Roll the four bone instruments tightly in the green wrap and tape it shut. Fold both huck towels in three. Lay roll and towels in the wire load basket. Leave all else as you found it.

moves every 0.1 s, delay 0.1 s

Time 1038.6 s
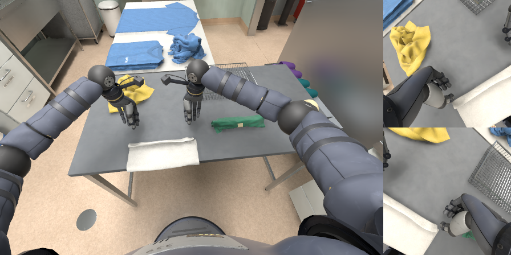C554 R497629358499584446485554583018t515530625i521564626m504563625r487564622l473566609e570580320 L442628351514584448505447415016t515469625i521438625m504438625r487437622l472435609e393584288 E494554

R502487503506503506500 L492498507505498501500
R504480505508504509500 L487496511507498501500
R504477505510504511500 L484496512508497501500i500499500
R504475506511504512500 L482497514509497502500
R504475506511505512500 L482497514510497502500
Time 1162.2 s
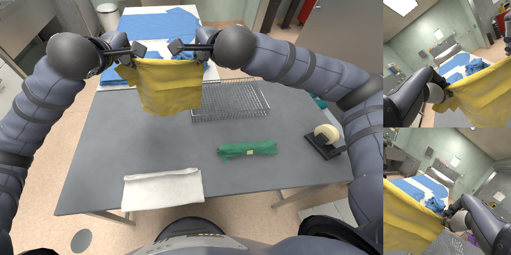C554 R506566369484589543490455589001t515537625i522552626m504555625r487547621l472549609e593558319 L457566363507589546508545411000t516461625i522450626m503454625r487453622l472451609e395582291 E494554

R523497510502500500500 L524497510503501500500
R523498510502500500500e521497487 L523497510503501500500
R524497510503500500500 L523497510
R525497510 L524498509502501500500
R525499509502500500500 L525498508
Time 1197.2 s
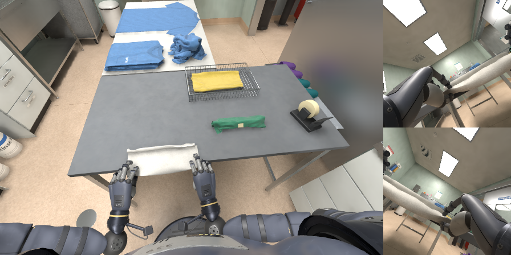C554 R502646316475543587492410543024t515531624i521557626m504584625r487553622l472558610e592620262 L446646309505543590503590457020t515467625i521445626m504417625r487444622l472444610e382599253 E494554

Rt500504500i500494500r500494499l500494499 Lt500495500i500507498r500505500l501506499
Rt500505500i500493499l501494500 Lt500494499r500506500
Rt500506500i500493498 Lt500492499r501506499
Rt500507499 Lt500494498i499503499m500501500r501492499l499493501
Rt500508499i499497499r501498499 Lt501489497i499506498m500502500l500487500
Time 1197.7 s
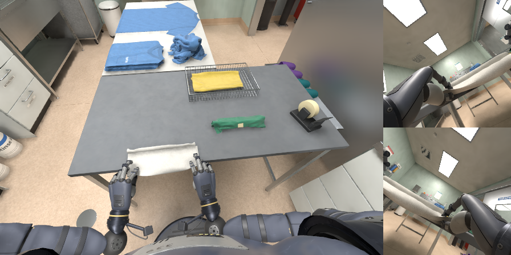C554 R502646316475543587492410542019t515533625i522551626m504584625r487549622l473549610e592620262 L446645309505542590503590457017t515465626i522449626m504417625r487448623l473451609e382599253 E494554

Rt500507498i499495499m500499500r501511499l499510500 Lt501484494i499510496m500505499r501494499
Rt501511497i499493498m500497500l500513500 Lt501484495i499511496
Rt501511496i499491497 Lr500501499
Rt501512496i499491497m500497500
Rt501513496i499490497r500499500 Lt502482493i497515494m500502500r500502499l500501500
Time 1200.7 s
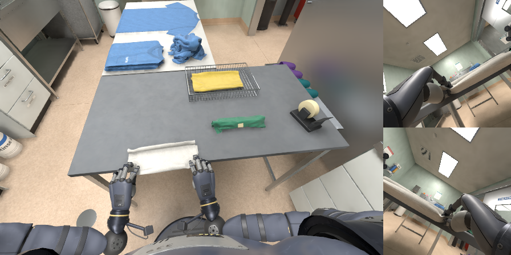C554 R501645316475542587492409542005t512542623i522553626m504572623r488554620l473559610e592620262 L447645309504543590502590457002t512454623i523445627m504430624r488446621l472441609e382599253 E494554

R501494500499499500500 L498493500r500499500
R501492501 L499492500499501500500
R501491502498500499500 L500492502498501500500
R501492503 L499492503498500500500r500501500
R500493504498500500500 L499493503
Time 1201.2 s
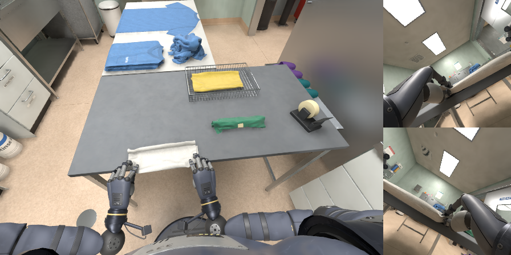C554 R501642316474545586492411544005t512542623i522553626m504572623r488554620l473559610e593619263 L447642310505544589502589455002t512454623i523445627m504430624r488445621l472441609e380596252 E494554

R500494504t507529486 L499494503499500500500
R501495503499500500500 L499495503498500500500
R501496502m500499500 L499496503r500499500
hold
Rr500499500 L499499500
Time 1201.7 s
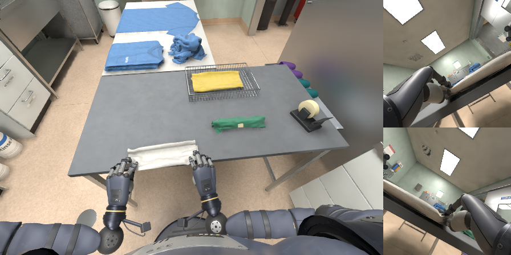C554 R501640317474546585492411546004t512543623i522554627m504571623r488554620l473559610e594618264 L446639311505547588502588453002t512454623i523445627m504430624r488446621l472441609e378594252 E494554

Rl500499500 Lr500501500
hold
R501499501499501499500r500501500 L499499500
R500494503498501499500 L499495502499500500500r500499500
R500489505497501499500 L499490505497499500500
R500484508497500499500r500499500 L498484507496499500500
R500480510496500499500 L498480509495500500500r500501500e491484503
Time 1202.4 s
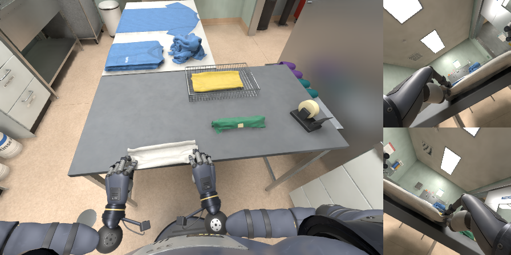C554 R501637319476550583491413549004t512543623i522554627m504571623r488554620l472558610e595618264 L446637312504549587502587451002t512454623i523445627m504430624r488446621l472441609e376592252 E494554

R499478511495500499500 L498479510495500500500
R499478512495500499500r500501500 L498479511495500500500
R500479512495500499500 L498479512495500500500r500499500
R500479513495500499500 L498479513495500500500
R500479513495500498500r500499500e499496513 L498479513495500500500
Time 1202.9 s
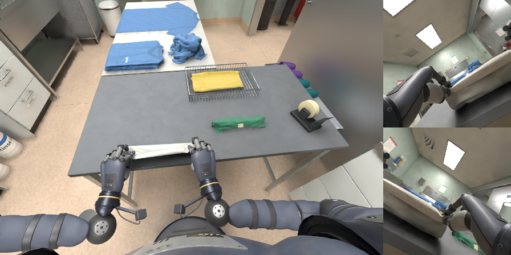C554 R500626324476557578489418557004t512543623i522554627m504571623r488554620l472558610e596616268 L446626318505557582503582443002t512454623i523445627m504430624r488446621l472441609e372583253 E494554

R499479514495500499500e498496515 L498479514495500500500r500501500
R499480515495501499500e497497514 L498480514495500499500
R500480515495501499500r500501500e496496514 L498481514495500499500
R501480515495500499500e497495515 L499481515495500500500r500499500
R501482515495500499500 L500481515495500500500
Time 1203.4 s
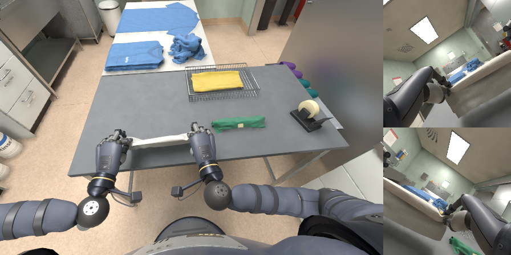C554 R500616332478565573488424564004t512543623i522554627m504571623r488553620l472558610e594614276 L445616325505565576503576435002t512454623i523445627m504430624r488447621l472441609e369576254 E494554

R502482516496500499500r500499500 L501482515495500500500
R503482517496500499500 L502482516496500500500r500501500
R504483517496500499500 L503483517496500500500
R505484517497500499500r500501500 L503484518496500500500
R505485517497500499500 L503485517497500500500r500499500e501490513
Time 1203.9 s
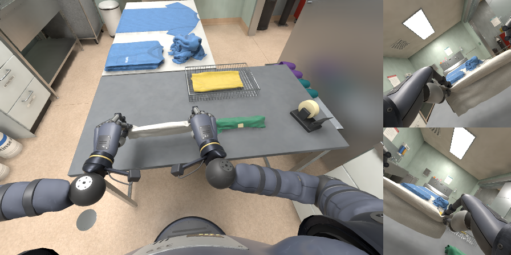C554 R501607340479571567487430570004t512543623i522554627m504571623r488553620l472558610e593611283 L446607334505571570503570429002t512454623i523445627m504430624r488446621l472441609e369572259 E494554

R504486515497500499500 L503487514497500500500
R503489512r500499500 L502490511497500500500
R503492508498500500500 L501492508r500501500
R502495504 Lr500502499
Rr500501500
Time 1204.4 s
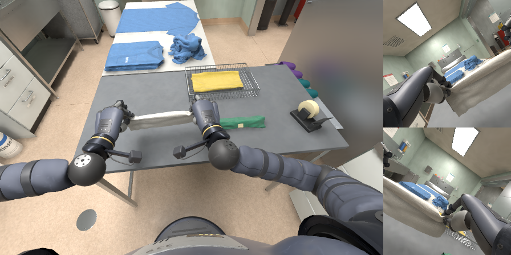C554 R502602346479575563486434574004t512543623i522554627m504571623r488553620l472558610e593608288 L448602340506574567503567426002t512454623i523445627m504430624r488446621l472441609e370569263 E494554

Lr501500500
hold
Rr500499500
R501500500 Lr500501500
hold
Rr500501500
Lr499499500
hold
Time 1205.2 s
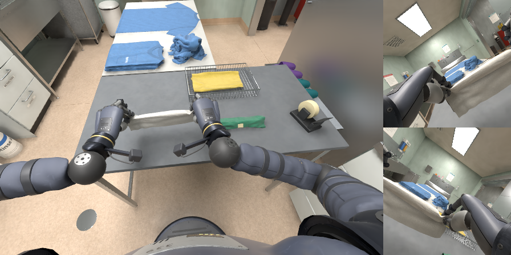C554 R502602346479574563486434574004t512543623i522554627m504571623r488554620l472558610e593608288 L448602340506574567503567426002t512454623i523445627m504430624r488446620l472441609e370569263 E494554

Rr500499500
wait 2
Rr500501500 B506500500
B519500500
B534500500
Rr500499500 B546500500
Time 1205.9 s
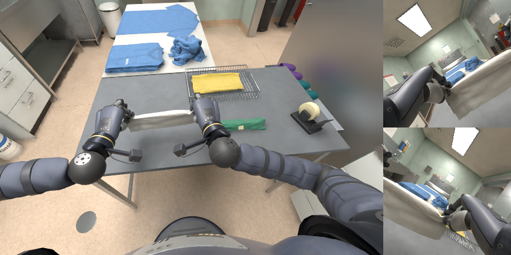C554 R502602347479574564486433573004t512543623i522554627m504571623r488554620l472558610e592608290 L448602340506573568503568426002t512454623i523445627m504430624r487446621l472441609e370569265 E494554

B552500500
L499501503 B552500501
Rr500501500 B544500501
B531500500
B515500500
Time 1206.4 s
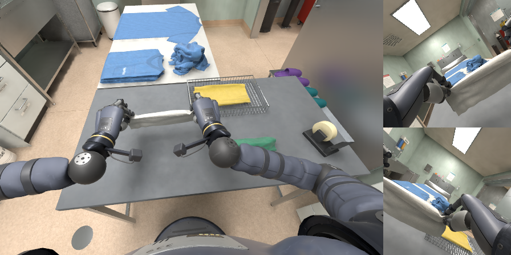C554 R502603346479575563486434574004t512543623i522554627m504571623r488554620l472558610e593608287 L448603339506574567503567426002t512454623i523445627m504430624r487446621l472441609e370569262 E494554

Rr500499500
hold
hold
Rr500501500
hold
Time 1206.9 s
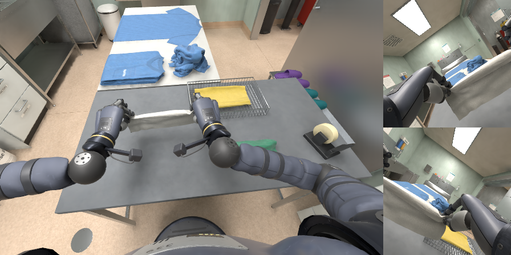C554 R502602346479574563486434573004t512543623i522554627m504571623r488553620l472558610e593608288 L448602340506574567503567426002t512454623i523445627m504430624r487446621l472441609e370569264 E494554

hold
Rr500499500
hold
hold
R500500501r500501500 L500500501
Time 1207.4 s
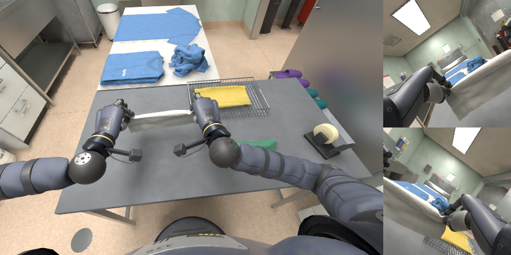C554 R502602346479574563486434573004t512543623i522554627m504571623r488553620l472558610e593608288 L448602340506574567503567426002t512454623i523445627m504430624r487446621l472441609e370569264 E494554

hold
hold
Rr500499500
hold
hold
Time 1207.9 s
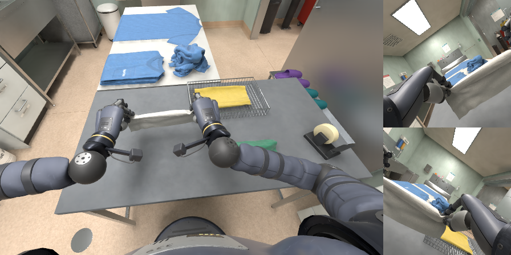C554 R502602346479574563486434573004t512543623i522554627m504571623r488553620l472558610e592608288 L448602340506574567503567426001t512454623i523446627m504430624r487446621l472441609e370569264 E494554

Rr500501500
R501500500
R505500503 L503500503
R510499508r500499500 L509500508
R516499515 L515499515
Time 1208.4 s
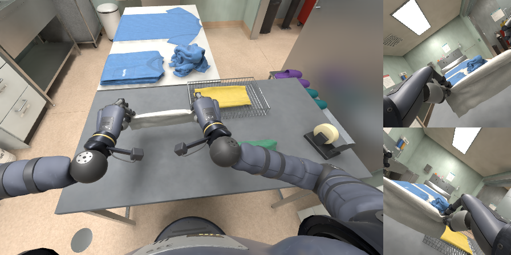C554 R504602348480575563486434574004t512543623i522554627m504571623r488554620l472558610e595607288 L450602342506574567503567426001t512454623i523446627m504430624r487446621l472441609e371570266 E494554

R520499520 L519499520
R522499522r500501500 L521499521
R523499522 L521498521
R523498521e521482499 L521498521e519503526
R523498521r500499500e520482499 L521499521
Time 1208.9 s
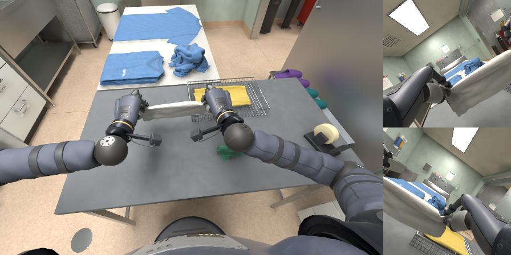C554 R515602359479575563486434574004t512543623i522554627m504571623r488554620l472558610e604600287 L460602353506574567504567426001t512454623i523446627m504430624r487446621l472441609e381575280 E494554

R523498522e517484498 L521499521
R523499522e515486497 L521499521
R522498521r500501500e514486498 L521498521
R522498521e513487498 L521498521
R523499522501500500500e512488497 L521499521
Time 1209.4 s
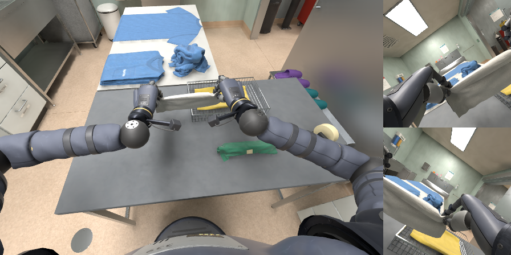C554 R525601369479575563486434574004t512543623i522554627m504571623r488553620l472558610e611594286 L471601363506574567503567426001t512454623i523446627m504430624r487446621l472441609e389576289 E494554

R523500522r500499500e511488497 L521500521
R523500522e509489498 L521500522
R522500522e508491498 L520500522
R522501522501500500500r500501500e506492499 L520501522
R522501522e505492500 L520501522501500500500
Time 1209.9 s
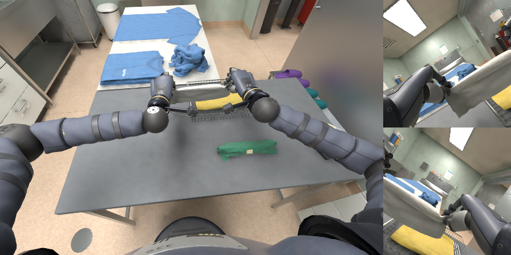C554 R537602382479574564486433573004t512543623i522554627m504571623r488553620l472558610e616587285 L483602376506574567503567426001t512454623i523446627m504430624r487446621l472441609e404577300 E494554

R522501522501501500500e504494500 L521501521
R522501522r500499500e503494501 L520501521501500500500
R522501522501500500500e503494501 L520501521
R522501522e502494502 L520501521
R522501522501500500500r500501500e501495503 L520501522501500500500
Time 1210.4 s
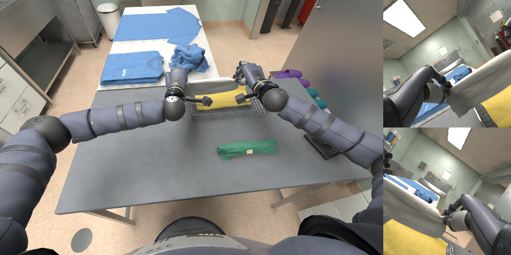C554 R549603394479573565487432572004t512543623i522554627m504571623r488553620l472558610e618584286 L494603387506573568503568426001t512454623i523446627m504430624r487446621l472441609e417578306 E494554

R522501522 L521501522
R522501522 L521501522
R522501522501500500500r500499500 L520501522501500500500
R522501522 L519501522
R521502522 L519502521501501500500
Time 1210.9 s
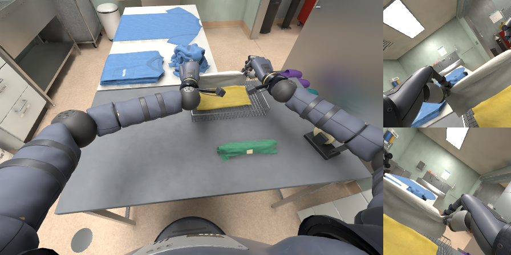C554 R560603406479572566486431571004t512543623i522554627m504571623r488553620l472558610e617582289 L506603399505573569503568427001t512454623i523446627m504430624r487446621l472441609e432578310 E494554

R518505522r500501500 L517506521e527497504
R515510522 L513510522501500500500e528498503
R511514521501501500500 L509514522e527501501
R507517520r500499500 L506518520e526503499
R504521514500500500500 L503520515
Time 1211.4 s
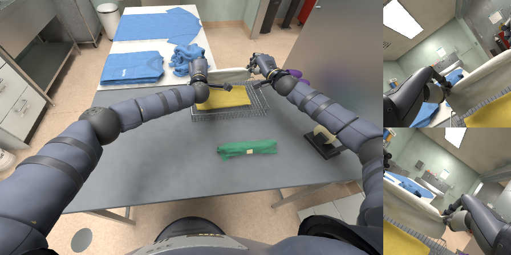C554 R567609417479572566487431571004t512543623i522554627m504571623r488554620l472558610e611584295 L512609411506572569503569428001t512454623i523446627m504430624r487446621l472441609e447577311 E494554

R503520509 L501520509
R501518504r500501500 L500519503
R501513501 L499515501
R500509499 L499509500
Rr500499500 L498503500
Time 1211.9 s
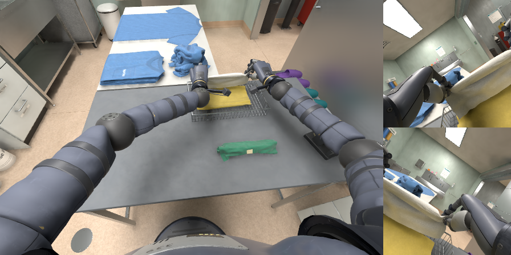C554 R567618420479572566487431571004t512543623i522554627m504571623r488554620l472558610e606589296 L513618413506572569503569428001t512454623i523446627m504430624r487446621l472441609e453581309 E494554

hold
R501499500
Rr500501500
hold
hold
Rr500499500
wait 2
Rr500501500
R501500499 L499500499
R501502497 L499503497
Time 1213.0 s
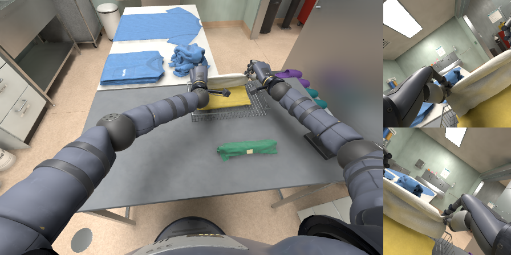C554 R567618420479572566487431571004t512543623i522554627m504571623r488553620l472558610e606590296 L513618413506572569503569428001t512454623i523446627m504430624r487446621l472441609e453581309 E494554

R502505495r500499500 L499506495
R502509492 L499509493
R501510490 L500510491
R501510489r500501500 L500511489
R502510489 L500510488
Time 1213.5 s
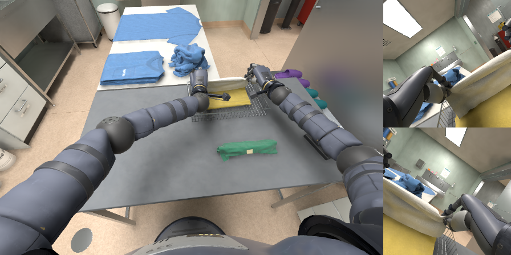C554 R568622416479572566487431571004t512543623i522554627m504571623r488553620l472558610e606594292 L513622410506572569503569428001t512454623i523446627m504430624r487446621l472441609e451584308 E494554

R502510488 L500510488
R502510488r500499500 L500510489
R502510489499500499500 L500510489e496503498
R501510490 L500511489498500500500e497503499
R502509491498500499500r500501500 L499510491
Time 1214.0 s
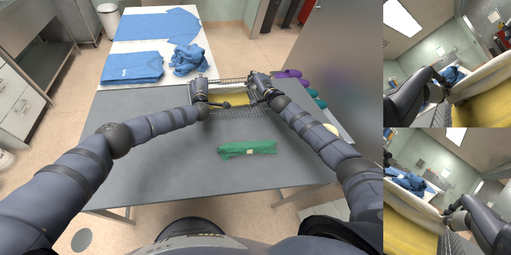C554 R569628410479572566487431571004t512543623i522554627m504571623r488553620l472558610e607598286 L514628404506572569503569428001t512454623i523446627m504430624r487446621l472441609e449587307 E494554

R501508492 L499509492498500500500
R501505494499500500500 L500506494
R501504496499500500500r500499500 L500504496
R501502498
R501501499 L499501499
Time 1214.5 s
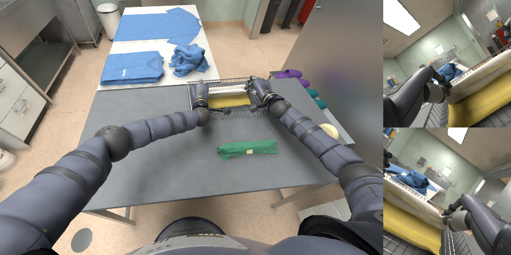C554 R569631407479574564486433573004t512543623i522554627m504571623r488553620l472558610e608599284 L514631401506574567503567426001t512454623i523446627m504430624r487446621l472441609e449589306 E494554

Rr500501500
Rr500502501
L499500500
R501500499r500499500 L499500499499499500500
R501501497499501500500r500500499 L499501498498499500500
R501502496498501500500 L500502496498500500500
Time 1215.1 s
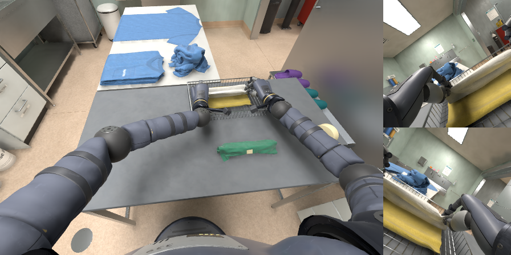C554 R569632406480574564487433573004t512543623i522554627m504571623r488554621l472558610e608599284 L514632400505574567503566425001t512454623i523445627m504430624r487446621l472441609e449589305 E494554

R500503496498500500500r500501500 L499503495497500500500
R501502496498500500500r500499500 L499504495
R501502495498500499500 L499503496498500500500
R501503495498500499500 L499503496498500500500
R501503496497500499500 L499503496497500500500
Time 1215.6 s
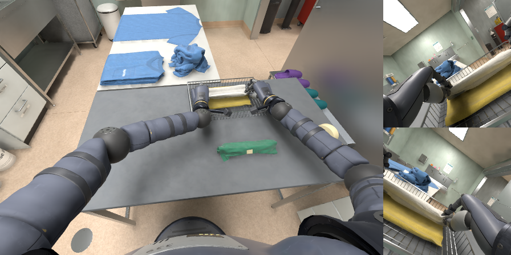C554 R569634404480577561486436576004t512543623i522554627m504571623r488553620l472558610e610597283 L515633398506577564503563423001t512454623i523446627m504430624r487446621l472441609e448589305 E494554

R501503496497500500500 L499504495497500500500
R501502496497500500500 L499503496497500500500
R501503495497500499500 L499503496497500500500
R501503496497500499500 L500503496496500500500
R501503497497500499500 L500503497
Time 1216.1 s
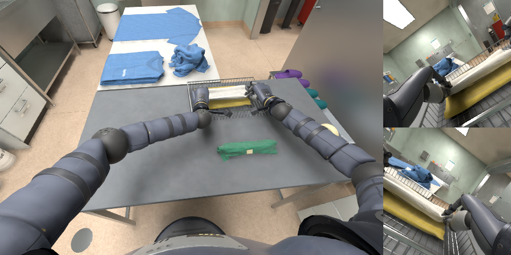C554 R569635402481580557486440579004t512543623i522554627m504571623r488553620l472558610e612595283 L515635395506580560503559420001t512454623i523446627m504430624r487446621l472441609e447590305 E494554

R501501498497500499500 L499502498498500500500
R501501498r500501500
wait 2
Rr500499500
Lt507474487i495524489
R501499500500499500500t506522490i498482493m500499501r500502500l500502500 L499500500t506481491i496518492m500501500r500498500l500499501
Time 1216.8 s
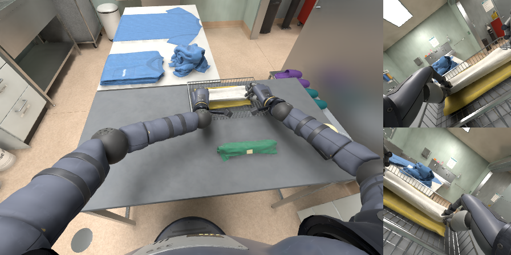C554 R570636401482582555486443581004t512543623i522554627m504571623r488553620l472558610e614592284 L515636395506582557503557418001t512454623i523445627m504430624r487446621l472441609e446590305 E494554

Rt504504497i499497497m500497501r500508501l500506500 Lt504500498i498502498m500502501r500493501l500494501
Rt502488500i498508499m500496501r500513501l500509500 Lt504516502i499491499m500504502r500490501l500492500
R500499500t501484501i496513499m500497501 Lt505520502i501488499r500490501l500493500
Rt502482502i498514499l500505500 L500499499500500499500t504520502i500488498r500493500l500495500
Rt501491501i499508500 Lt501509501i500495499m500501500
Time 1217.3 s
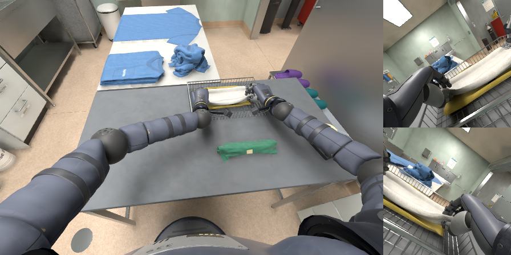C554 R570636401481582554485443581022t515529624i521565626m504567625r488566621l472567610e614592284 L515636395506582557504557418023t515471624i521434626m504433626r487434622l472432610e446590305 E494554

Rt500498500i500502500r500501500 Lt500502501
Ri500498500 Lt499498500
hold
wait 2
R500500498499500500500 L501500499498500500500
R500500497497500500500 L501500497497500500500
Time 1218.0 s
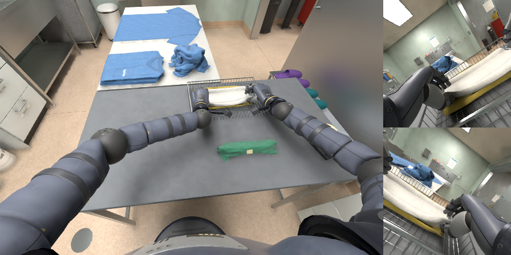C554 R570636401481582554485443581025t515527624i521566625m504567625r488567621l472568610e614591284 L515636394506582557504557418024t515473624i521433625m504434626r487433621l472431610e446590305 E494554

R499498495496500499500 L501498495496500500500
R500497494495500499500 L501498494494500500500
R501498493494500499500e510477507 L500498494494500500500e496494504
R501498493493500499500e509476508 L500497493494500500500
R501497493493500498500e508479506 L500497493493500500500
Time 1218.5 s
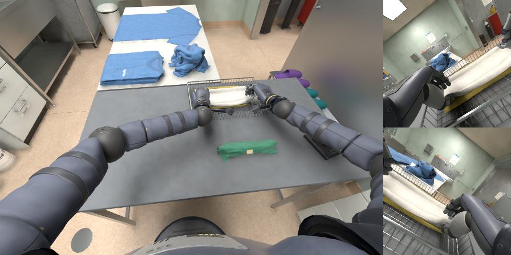C554 R570635398482587547484451585025t515527624i521566625m504567625r488567621l472568610e619581287 L515636391507587549504549413024t515473624i521433625m504434626r487433621l472431610e444588306 E494554

R500496492494500498500e507480504 L501496492493500500500
R501495491494500499500e507480503 L501495491494500500500
R501494491494500499500e506481503 L501494491494500500500
R501493491493500499500e506482502 L501493491494500500500
R501491491493500499500e506481501 L501492492494500500500
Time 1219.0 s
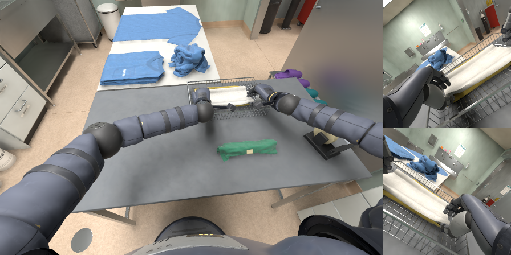C554 R571633393485592536483461591025t515527624i521566625m504567625r488567621l472568610e622571289 L516633386507592538504538408024t515473624i521433625m504434626r487433621l472431610e442586307 E494554

R501489491495499499500 L501489491494500499500
R500486491496499499500 L501485491495500499500
R500485491495500499500 L501484492496500500500
R500484492495500499500 L501484492496500500500
R501485493496500500500 L501485493496500500500
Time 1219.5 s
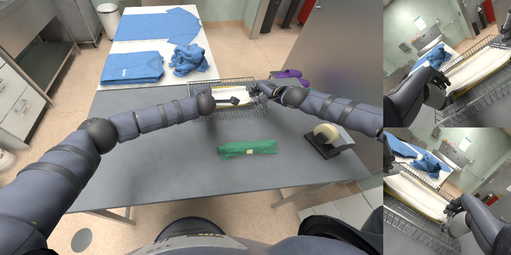C554 R571626388486595527482471594025t515527624i521566625m504567625r488567621l472568610e625563288 L517626382507595530504529405024t515473624i521433625m504434626r487433621l472431610e440583309 E494554

R501486493497500500500 L500487494496500500500
R500489495498500499500 L500490495497500500500
R500493496498500499500 L500493496498500500500
R500496498 L500496498
hold
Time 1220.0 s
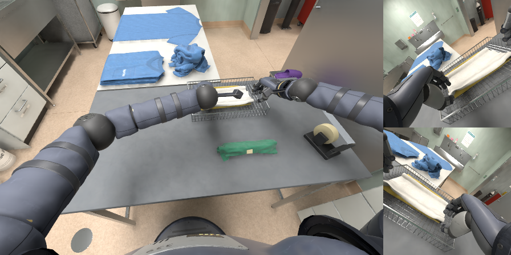C554 R571621385487597523482475595025t515527624i521566625m504567625r488567621l472568610e626560287 L517621379508597525504524403024t515473624i521433625m504434626r487433621l472431610e440581310 E494554

hold
R502499495498502501500t500496500i500505500m500504500r500505500l500505500 L503499494499500499500t500505500i500496501m500495500r500495500l500495500
R504497489497503501500t500487500i500513500m500513500r500512500l500513500 L505497488498499498500t500513500i500487501m500487500r500488500l500487500e500498501
R506496482496505502500t500485500i500515500m500515500r500515500l500516500 L508496482497499498500t500515500i500485500m500485500r500487500l500485500
R507496477495506502500 L509495478496499498500r500489500
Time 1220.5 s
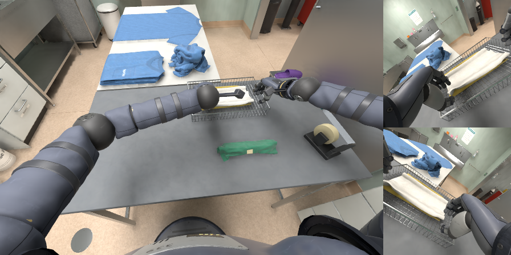C554 R573620381487597520485478597040t515520624i521574625m504575625r488575621l472577610e629558283 L518620375509597523506522403040t515480624i521425626m504425626r487425621l472422610e440580310 E494554

R508496475495506502500 L510497476495498497500t500506500
R508497476495506502500 L510498476495498497500
R507500476495504501500 L509500476495499498500
R507502475496502500500 L508501475496499499500
R507503475497501500500 L508502475497499500500e504503498
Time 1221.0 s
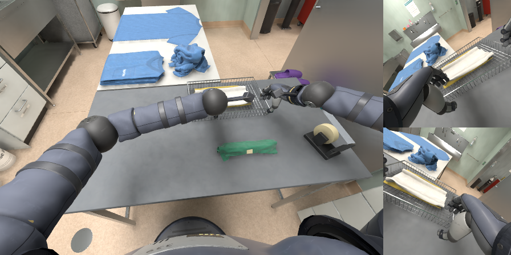C554 R577619368485598513496487599056t515512624i521582625m504582625r488582621l472585610e633555274 L524619362513598514509513401056t515489624i521418625m504418626r487417621l472415610e442583308 E494554

R506504474497500500500 L507504475497500500500e503503498
R505505474497500500500 L506505475497500500500e502506497
R505505475497500500500 L506506474497500500500e503507497
R506505475497499500500 L506505475497500500500e504506497
R506505475497499500500 L506505475497500500500e503500500
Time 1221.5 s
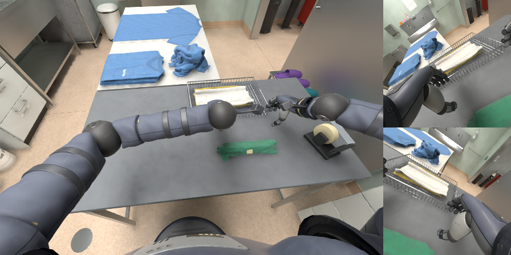C554 R580621354486599508496492600056t515512624i521582625m504582625r488582621l472585610e636551264 L527621348513599510510508401056t515489624i521418625m504418626r487417621l472415610e444586307 E494554

R506506475497500500500 L506506474497500500500e503496502
R506507476497500500500 L506506475498500500500e503499501
R505510479497500500500 L505510479497500499500
R503513482497500500500 L503514482497500500500
R502517486 L502517486497500500500
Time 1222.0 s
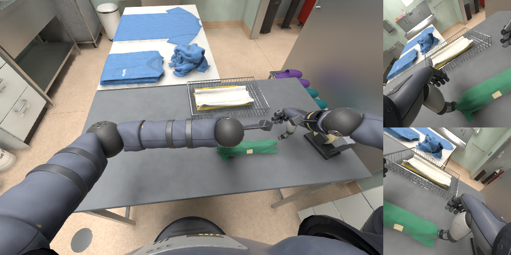C554 R583625342486599503496496600056t515512624i521582625m504582625r488582621l472585610e638549257 L530625336514599505510504401056t515489624i521418625m504418626r487417621l472415610e445586307 E494554

R501518490498500500500 L502518490
R501515494498500500500 L501515494498501500500
R500511496498500500500 L500510496
R500506498 L499506498499500500500
hold
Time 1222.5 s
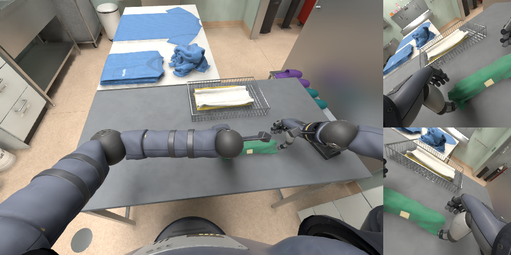C554 R584633337486599499496500600056t515511624i521582625m504582625r488582621l472585610e638549257 L531633330514599501509500400056t515489624i521418625m504418626r487417621l472415610e446591304 E494554

hold
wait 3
L500499501
R499499501
hold
R500500500
